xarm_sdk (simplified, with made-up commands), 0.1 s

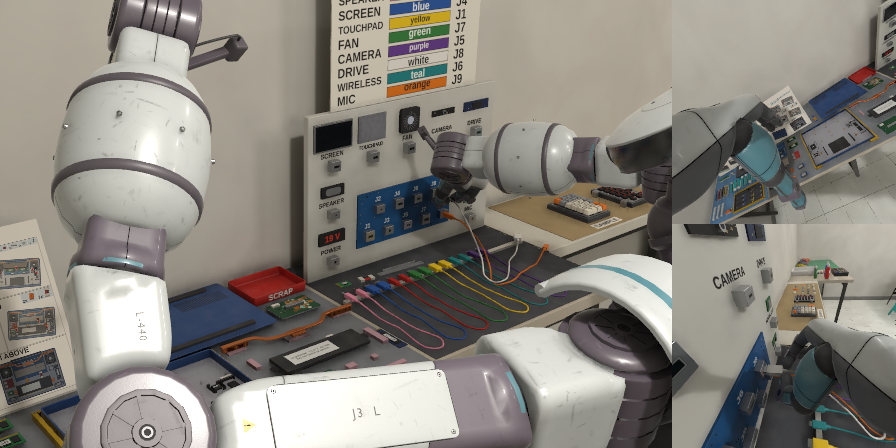R 1016 -516 119, 57 -6 -82, -11 -99 0, 0, tips 23 44 133, 28 73 137, 9 54 84. L 608 460 483, 0 0 -100, -100 0 0, 119, tips 21 14 152, 30 -130 154, 6 -130 154. Base. Camera -398 959 887, 72 -58 -38, -63 -78 1
right.set_servo_cartesian([1016.4, -515.5, 118.6, 179.9, -34.8, -6.2])
right.set_gripper_position(0)
right.move_thumb(23.5, 43.8, 133.2)
right.move_index(27.8, 73.1, 136.5)
right.move_middle(8.9, 53.8, 83.6)
left.set_servo_cartesian([608.1, 460.2, 482.7, -180.0, 0.0, -90.0])
left.set_gripper_position(850)
left.move_thumb(21.5, 13.7, 151.9)
left.move_index(29.9, -129.7, 153.6)
left.move_middle(5.8, -130.2, 154.5)
base.move(0.0, 0.0, 0.0)

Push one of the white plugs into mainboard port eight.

right.set_servo_cartesian([1023.6, -512.0, 121.1, 181.3, -34.8, -9.8])
right.move_thumb(27.0, 62.6, 122.7)
right.move_index(30.7, 53.1, 123.9)
right.move_middle(8.9, 53.7, 80.2)
left.set_servo_cartesian([608.9, 460.7, 482.2, -180.0, 0.0, -90.0])
base.move(0.2, -0.2, 0.0)
